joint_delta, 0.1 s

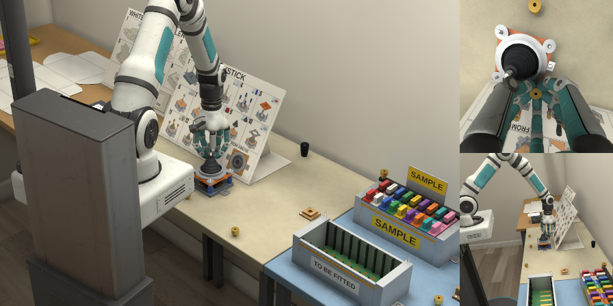R joints -16 41 108 -3 37 -23, 529 123 876, -8 -6 -100, 75 66 -10, 15, tips 0 -17 147, 16 -6 145, 9 11 146, -8 13 146, -15 -4 147. Torso joints 746. Base. Camera -980 -1042 2034, 69 50 -52, 59 -81 0

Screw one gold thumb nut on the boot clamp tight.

R500501499499505757485t500511494i490504495m491489492r508487492l515503491 B500500500
